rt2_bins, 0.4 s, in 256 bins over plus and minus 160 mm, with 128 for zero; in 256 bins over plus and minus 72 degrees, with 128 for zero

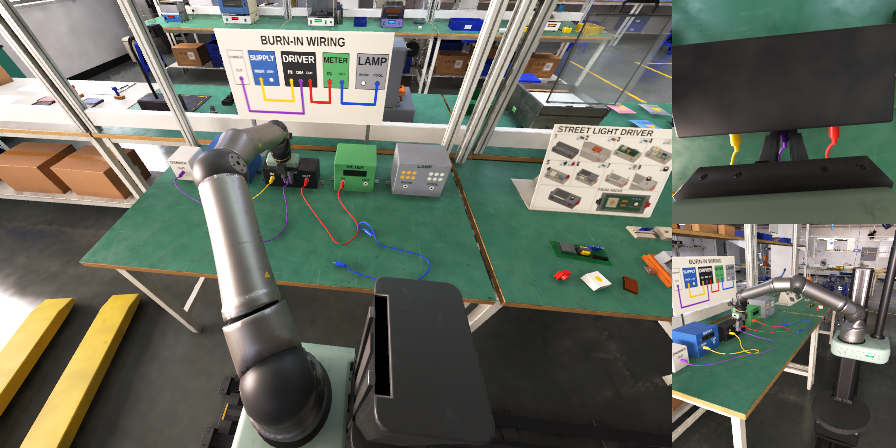R 211 -694 53, 0 -19 -98, -100 0 0, 12. Base. Head -84 48. Camera -59 71 661, 7 -67 -74, -99 -10 0

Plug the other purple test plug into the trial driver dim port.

0 128 128 128 128 128 128 191 128 128 128 128 128
